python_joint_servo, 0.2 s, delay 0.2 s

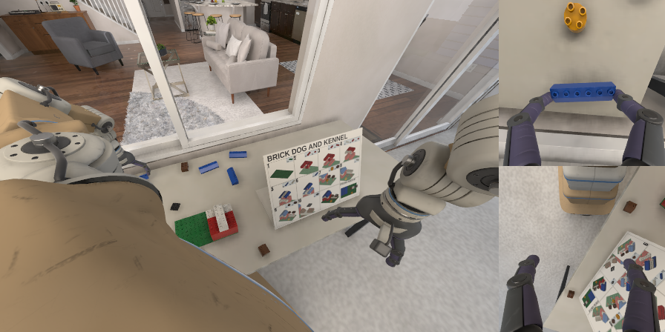R joints 115 -3 -106 95 -70 22 99, 345 -39 243, 0 0 -100, 0 100 0, 126, tips 0 -74 146, 0 74 147. L joints 78 96 -130 58 -41 26 46, 79 744 50, 0 0 -100, -95 31 0, 88, tips 0 55 146, 0 -50 147. Torso joints 495. Base. Head 42 48. Camera 79 57 643, 50 44 -75, 67 -74 0
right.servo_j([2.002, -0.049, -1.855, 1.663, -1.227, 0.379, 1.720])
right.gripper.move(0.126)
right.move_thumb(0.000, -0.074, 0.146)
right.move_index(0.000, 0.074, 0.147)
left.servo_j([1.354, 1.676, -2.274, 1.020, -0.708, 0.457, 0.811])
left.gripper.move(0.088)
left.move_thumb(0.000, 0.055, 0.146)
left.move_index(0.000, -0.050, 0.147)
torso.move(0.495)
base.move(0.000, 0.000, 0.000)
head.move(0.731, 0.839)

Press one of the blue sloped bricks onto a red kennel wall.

left.gripper.move(0.074)
left.move_thumb(0.000, 0.018, 0.141)
left.move_index(0.000, 0.001, 0.134)
base.move(0.000, -0.001, 0.009)
head.move(0.729, 0.839)
